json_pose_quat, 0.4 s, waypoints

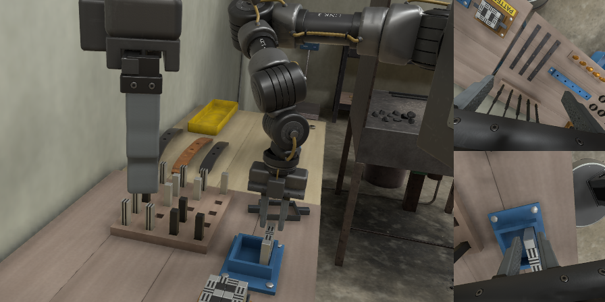R 360 -245 86, 0 0 -100, -93 38 0, 26. L 613 156 406, 0 0 -100, 0 100 0, 110. Base. Camera 608 494 537, -17 -91 -36, -98 16 8
{"right": {"position": [0.360, -0.245, 0.086], "rotation": [0.001, 0.557, -0.830, 0.002], "gripper": 0.026}, "left": {"position": [0.613, 0.156, 0.406], "rotation": [0.000, 0.000, -1.000, 0.000], "gripper": 0.110}, "base": [0.000, 0.000, 0.000]}

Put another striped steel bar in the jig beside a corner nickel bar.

{"right": {"position": [0.366, -0.248, 0.107], "rotation": [0.001, 0.558, -0.830, 0.001]}, "left": {"position": [0.614, 0.156, 0.406]}, "base": [0.001, 0.000, 0.000]}
